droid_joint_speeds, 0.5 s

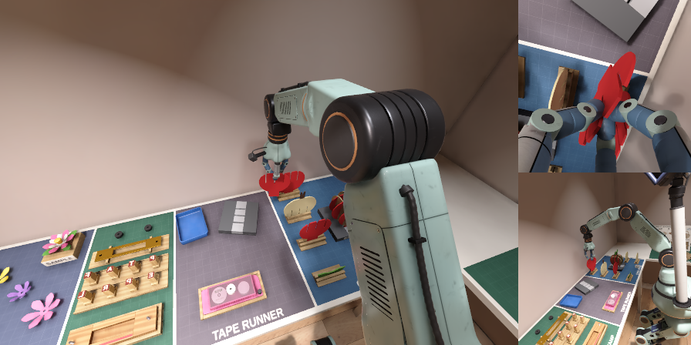R joints 2 28 77 0 66 13, 549 -15 189, -1 0 -100, 97 -26 -1, 0, tips 0 -8 147, 6 5 145, -6 5 146. Torso joints 216. Base. Camera 56 187 689, 71 -20 -68, -28 -96 0

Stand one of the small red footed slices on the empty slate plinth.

[-0.38, 0.16, -0.24, -0.04, 0.10, 0.53, 0.99, 0.000, 0.000, 0.000, 0.000, 0.000, 0.000, 0.000, 0.000, 0.000, 0.000, 0.000, 0.000, 0.000]
